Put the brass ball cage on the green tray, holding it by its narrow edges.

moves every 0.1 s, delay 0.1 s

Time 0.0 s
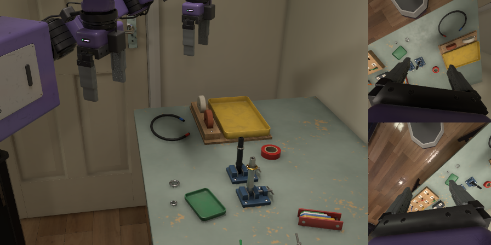C529 R460590447500600500540500592094e387533406 L508597532500600500540500592094e459575591

hold
L503503495500501500500
L508509487500503500500
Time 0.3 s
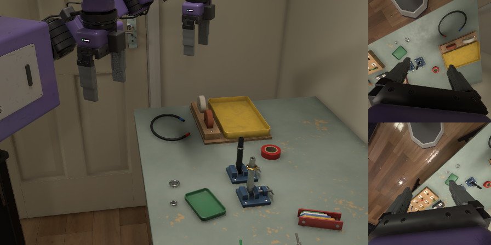C529 R460590447500600500540500592094e387533406 L508597532500600500540500592094e459575591

L515516475500506500500
L522524465500509500494
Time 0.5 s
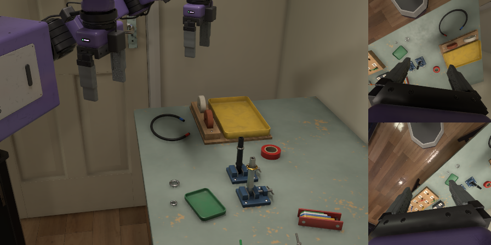C529 R460590448500600500540500592094e387533406 L510598530500600500542500591094e460575590

L527529457500513500500
L530532452500516500491
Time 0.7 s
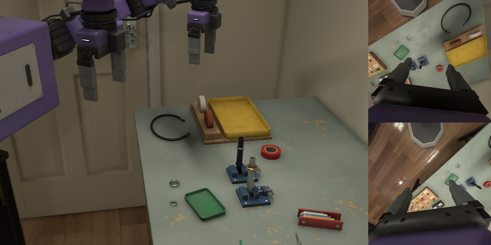C529 R460590447500600500540500592094e387533406 L513602524500600500546500589088e463575587

L531533450499518499500
L531534450499520499492
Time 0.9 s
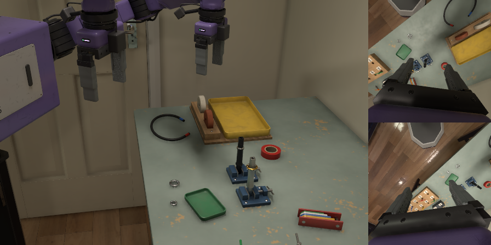C529 R460590447500600500540500592094e387533406 L518607516499600501554500584079e467576581

L532534450499521499500
L532534450500521499491
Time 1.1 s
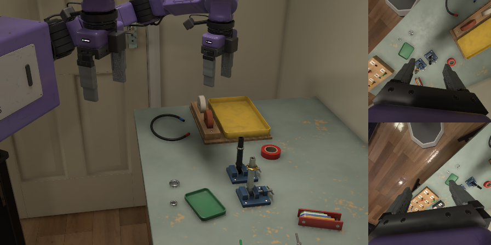C529 R460590447500600500540500592094e387533406 L524613508499600500563500577071e471577573

L532534450500521499500
L531535450500521499492
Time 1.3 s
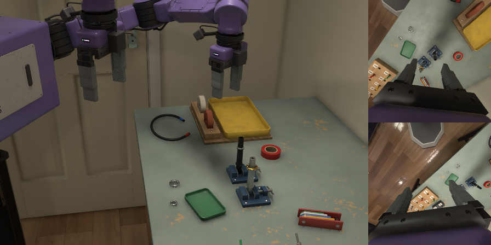C529 R460590447500600500540500592094e387533406 L529618500499600500572500569062e475578565

L530536451499519499500
L529539453499518499500
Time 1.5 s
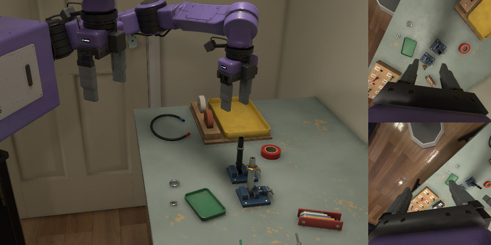C529 R460590447500600500540500592094e387533406 L534624492499600501580500561054e477580555

L527543458499515499500
L522548465500512499500
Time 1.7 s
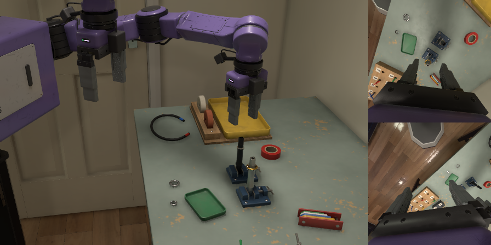C529 R460590447500600500540500592094e387533406 L539630485499600500585501553054e478583545

L516547475500508499500
L510541485500505499497
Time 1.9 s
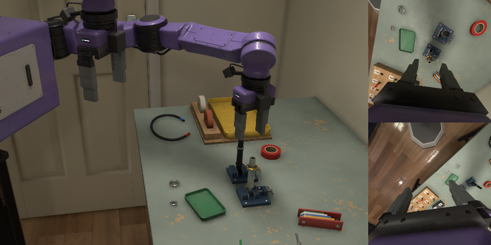C529 R460590447500600500540500592094e387533406 L542638479499600500588501547054e478586534

L505528493499502498497
L502515498
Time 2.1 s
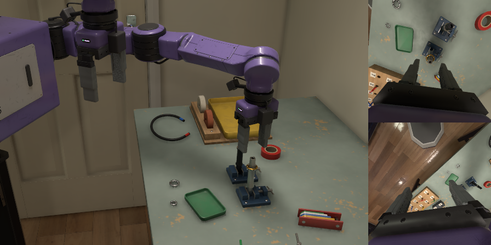C529 R460590447500600500540500592094e387533406 L544644477499600500590501544051e477590527

L501506500
L501502500500500500500
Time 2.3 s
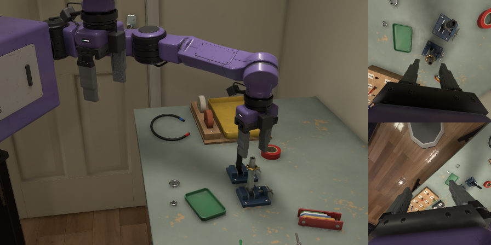C529 R460590447500600500540500592094e387533406 L544646476500600500590500544051e477592527

hold
L500500499
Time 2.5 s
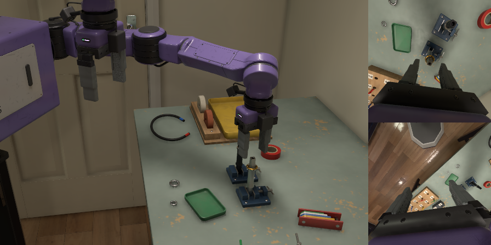C529 R460590448500600500540500592094e387533406 L544647477500600500590500544051e477592527

hold
hold
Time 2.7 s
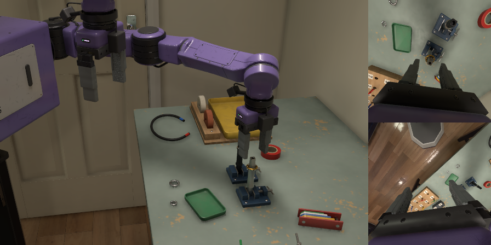C529 R460590447500600500540500592094e387533406 L544647476500600500590500544051e476592526

hold
hold
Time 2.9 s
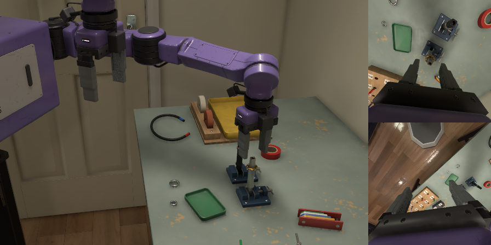C529 R460590447500600500540500592094e387533406 L544647476500600500590500544051e476592526

L500508500500500500496
L501516500
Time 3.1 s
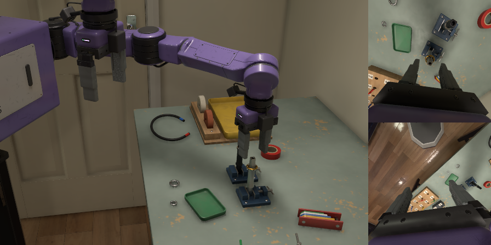C529 R460590447500600500540500592094e387533406 L544647477500600500590500544049e476592526

L501524501500500500497
L501526501
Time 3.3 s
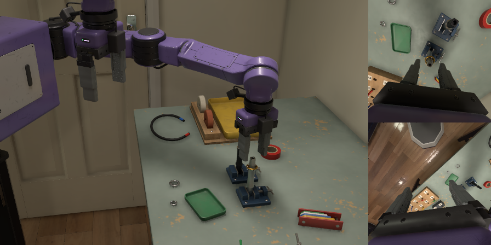C529 R460590447500600500540500592094e387533406 L544650477500600500590500544044e476593526

L500524501500500500497
L500518500
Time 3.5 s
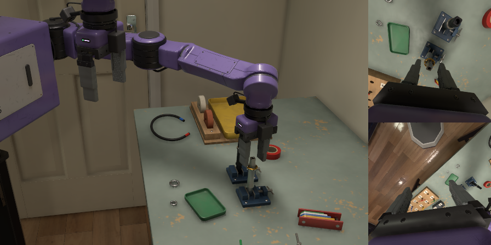C529 R460590447500600500540500592094e387533406 L545654477500600500590500544041e476595525

L500511500
hold
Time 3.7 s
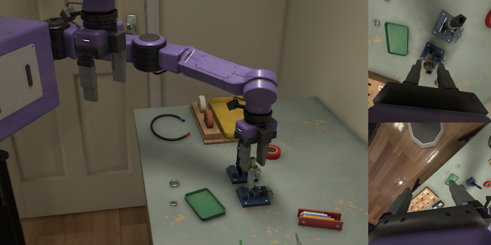C529 R460590447500600500540500592094e387533406 L545657477500600500590500544041e476597525

hold
L499500499500500499497
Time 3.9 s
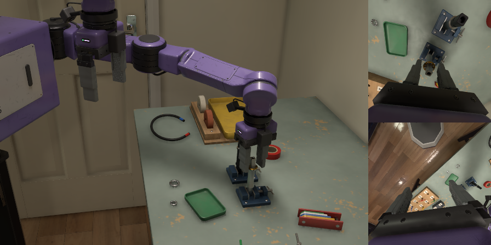C529 R460590447500600500540500592094e387533406 L545658477500600500590500544041e476598525

L499500500500500499497
L500499500500500500497
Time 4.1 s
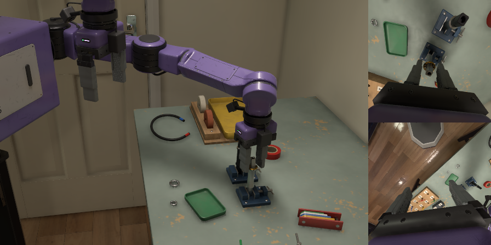C529 R460590447500600500540500592094e387533406 L544658477500600500590500544038e476598525

hold
L500499500500500500497
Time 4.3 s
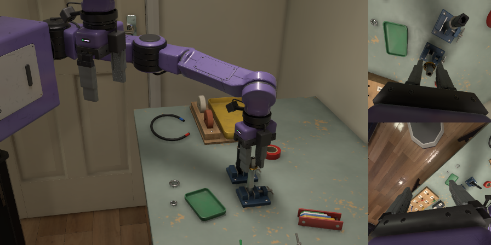C529 R460590447500600500540500592094e387533406 L545658477500600500590500544035e476598526

hold
L500500500500500500497
